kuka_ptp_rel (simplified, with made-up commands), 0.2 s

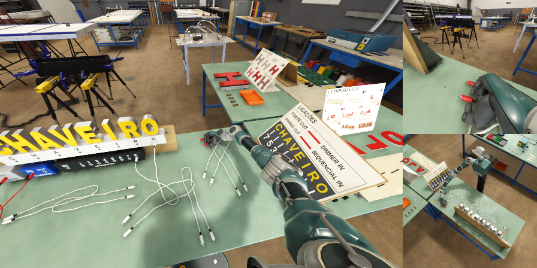R joints 48 30 -52 43 107 -45 -26, 669 -158 -2, -13 57 -81, 96 26 3, 11, tips 17 29 106, 17 65 108, 6 44 74, -10 40 66, -21 39 59. Torso joints 766. Base. Head -11 46. Camera 133 -20 669, 68 -14 -72, -20 -98 0

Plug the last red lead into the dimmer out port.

PTP_REL {A1 -0.02, A2 -0.44, A3 0.22, A4 -0.85, A5 0.15, A6 -0.10, A7 -0.70}
GRIP(10.7)
SET_thumb({thumb_x 1.1, thumb_y 0.1, thumb_z -0.1})
SET_ring({ring_x 1.1, ring_y 0.0, ring_z 0.0})
SET_little({little_x 0.0, little_y 1.1, little_z 0.7})
